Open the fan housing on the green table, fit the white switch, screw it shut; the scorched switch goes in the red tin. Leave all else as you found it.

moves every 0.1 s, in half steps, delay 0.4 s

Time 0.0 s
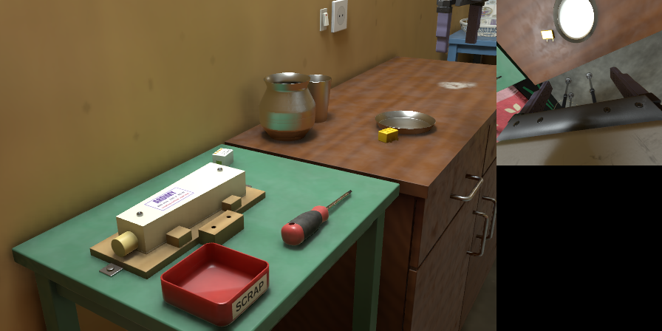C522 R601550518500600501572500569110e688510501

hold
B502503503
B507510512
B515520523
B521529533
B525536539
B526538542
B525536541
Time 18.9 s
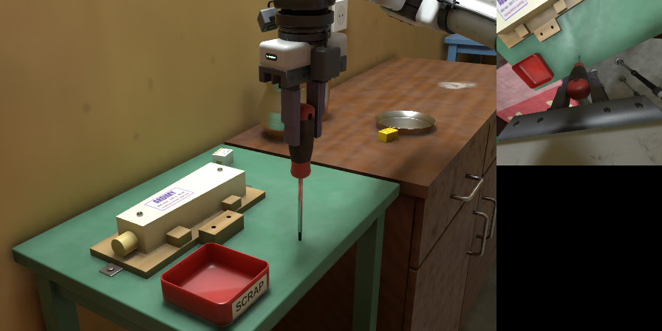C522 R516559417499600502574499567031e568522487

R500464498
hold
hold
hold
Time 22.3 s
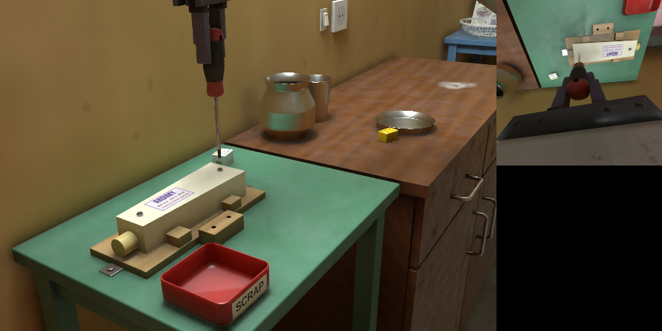C522 R485540453500600500437500423031e569501479

R500504500500620500500e500504502
R500506498500618500500
R500504500500602500500
R502502498500580498500
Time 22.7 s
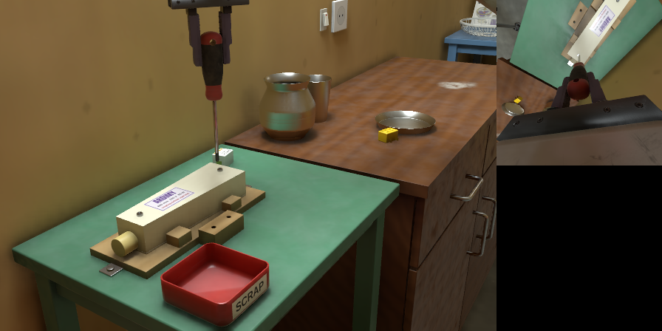C522 R485541452500600500401500485031e569500479

R500502500500546500500
R500502500500518500500
hold
R500498500
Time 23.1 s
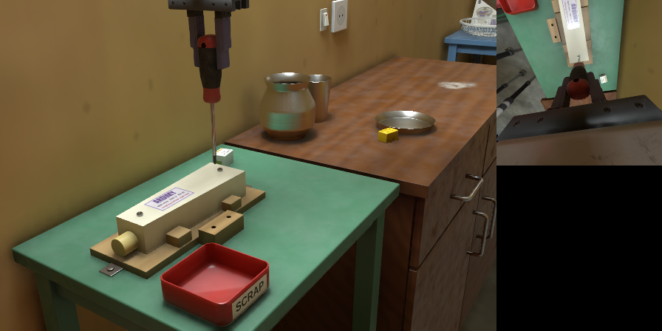C522 R485542452500600500421500562031e570498478

hold
R506500502
R512500505
hold
hold
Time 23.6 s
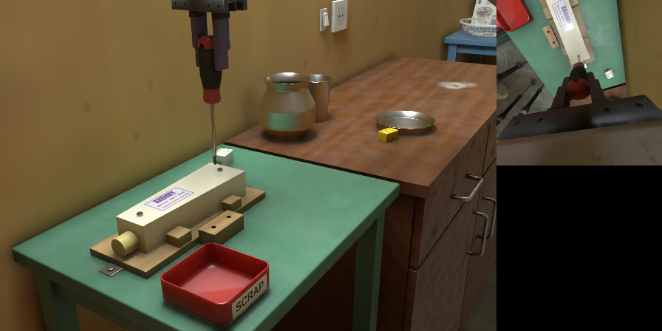C522 R485542452500600500427500568031e570497478

hold
hold
R502504500
R502508500500502500500
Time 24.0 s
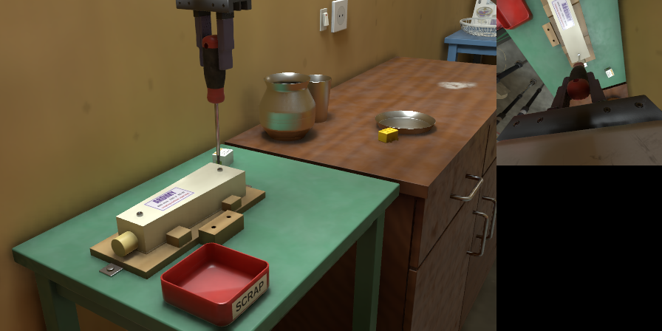C522 R486542453500600500427500568031e572497479

R502512500
R500512500
R500512500
R500512500
R500500500
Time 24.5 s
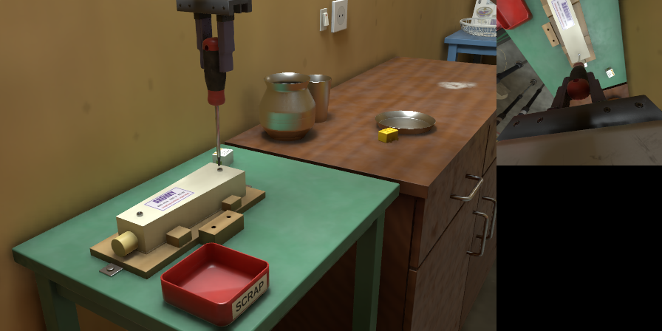C522 R487543453500600500427500568031e572497479

hold
hold
hold
hold
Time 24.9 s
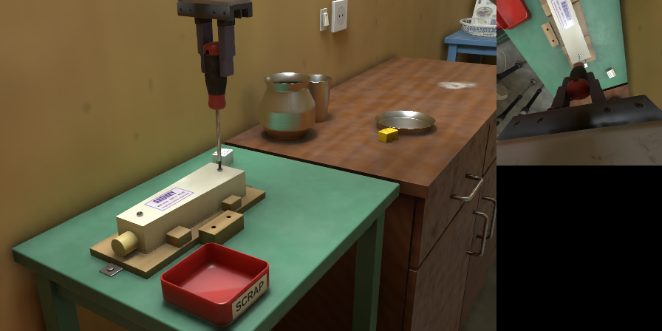C522 R487544452500600500427500568031e572498479

hold
R498506500e498510504
R498512500500492500500e491526510
R496514502500452500500e487542515
R496514504500408500500e487546517
